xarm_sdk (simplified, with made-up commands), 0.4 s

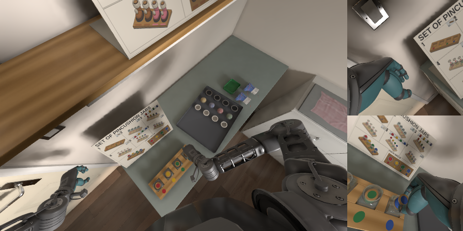R 225 -113 104, 0 -1 -100, 96 28 0, 17, tips 16 25 125, 15 70 125, 6 45 63, -10 43 56. L 296 429 209, 0 2 -100, -96 -28 -1, 29, tips 15 -25 124, 24 -69 125, 6 -69 126, -10 -40 66. Base. Head -19 69. Camera 213 -18 872, 34 -12 -93, -33 -94 0
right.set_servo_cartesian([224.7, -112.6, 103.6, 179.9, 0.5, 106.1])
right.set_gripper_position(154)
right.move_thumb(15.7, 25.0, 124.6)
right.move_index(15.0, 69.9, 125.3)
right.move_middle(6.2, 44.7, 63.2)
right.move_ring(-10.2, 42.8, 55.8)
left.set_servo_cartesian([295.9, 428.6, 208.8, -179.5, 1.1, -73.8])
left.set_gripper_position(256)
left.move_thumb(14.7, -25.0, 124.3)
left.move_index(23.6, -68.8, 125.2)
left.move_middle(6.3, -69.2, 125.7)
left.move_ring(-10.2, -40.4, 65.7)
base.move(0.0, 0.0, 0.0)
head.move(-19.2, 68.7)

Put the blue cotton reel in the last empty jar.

right.set_servo_cartesian([224.8, -113.1, 92.7, 179.8, 0.4, 106.1])
right.set_gripper_position(20)
right.move_thumb(16.7, 33.0, 122.6)
right.move_index(16.0, 61.9, 123.3)
right.move_ring(-10.1, 42.8, 55.8)
left.set_servo_cartesian([295.9, 428.5, 208.8, -179.5, 1.0, -73.8])
left.set_gripper_position(260)
left.move_thumb(14.6, -24.8, 124.4)
left.move_index(23.4, -69.2, 125.9)
left.move_middle(6.3, -69.4, 125.8)
left.move_ring(-10.2, -40.4, 65.8)
base.move(0.1, -0.1, 0.0)
head.move(-19.1, 68.7)
